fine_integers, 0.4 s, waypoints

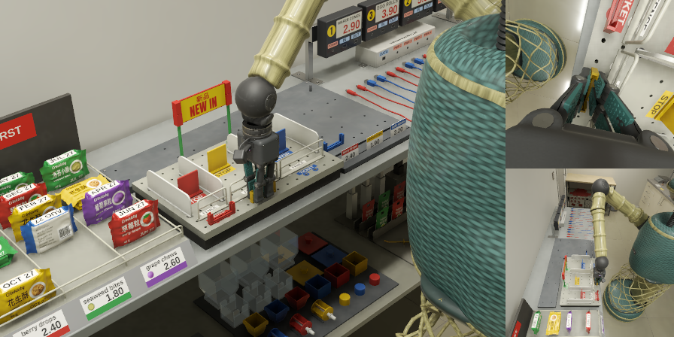R 505 177 21, 0 0 -100, 100 -4 0, 10. Camera -571 1155 975, 64 -57 -52, -68 -73 -4
50468,17747,2120,-22614,-21734,20,987

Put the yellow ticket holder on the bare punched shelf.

50396,17784,2004,-22626,-21741,17,2478
